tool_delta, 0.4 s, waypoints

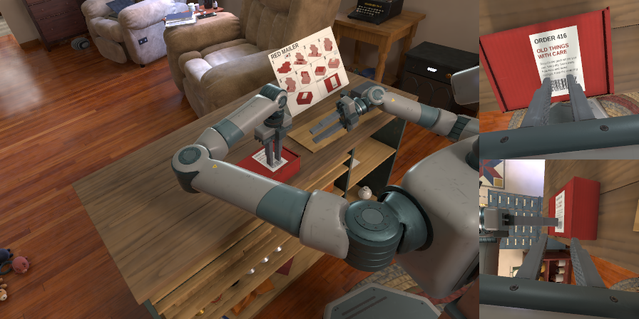R 202 733 923, -87 31 -38, 28 95 13, 40. L 44 768 849, -2 100 3, 78 0 62, 27. Base. Camera 863, -7 66 74, 99 10 0

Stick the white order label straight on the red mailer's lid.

R500501501500500500500 L491499513500499500500 B500500500
